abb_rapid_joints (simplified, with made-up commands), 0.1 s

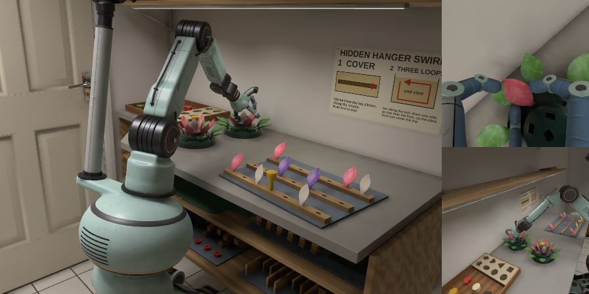R joints -15 25 95 -83 26 -100, 664 80 75, 73 -23 -65, -68 -18 -71, 45, tips 0 -31 132, 27 15 132, -26 15 132. Torso joints 167. Base. Camera -830 -818 499, 77 55 -32, 59 -81 2
MoveAbsJ [-15.5,25.2,94.9,-83.2,26.4,-99.5], v10, fine, tool0;
g_MoveTo 45.5;
Set_thumb [0.0,-31.1,132.5];
Set_index [26.6,15.1,132.3];
Set_middle [-26.5,15.1,132.2];
Set_torso [167.4];
Set_base [0.0,0.0,0.0];

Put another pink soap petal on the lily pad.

MoveAbsJ [-15.6,24.6,95.6,-83.3,26.5,-99.3], v30, fine, tool0;
g_MoveTo 45.3;
Set_thumb [0.0,-31.2,132.5];
Set_index [26.6,15.4,132.2];
Set_middle [-26.7,15.1,132.1];
Set_base [0.0,0.2,0.0];
